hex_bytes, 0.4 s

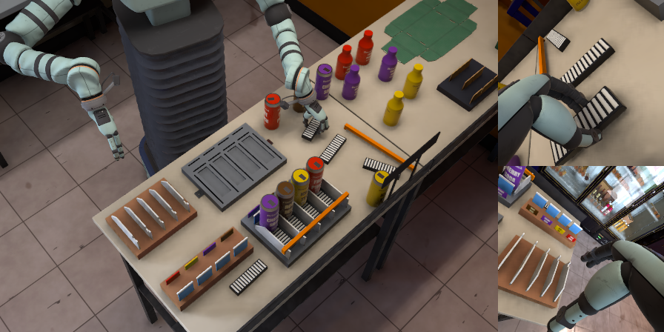R -365 1237 926, 0 100 0, 43 0 -90, 81, tips 13 -10 103, 18 89 104, 3 90 105. L 214 1485 1173, -9 99 5, -87 -10 47, 31, tips 13 -16 104, 20 -60 106, 6 -60 105. Base. Camera 1511, 0 82 57, 100 0 0

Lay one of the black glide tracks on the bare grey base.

8027FE7FC8008008000008008008008008008008008008008D38C66E680A79DB55CB0800800800800800800800800800800800800
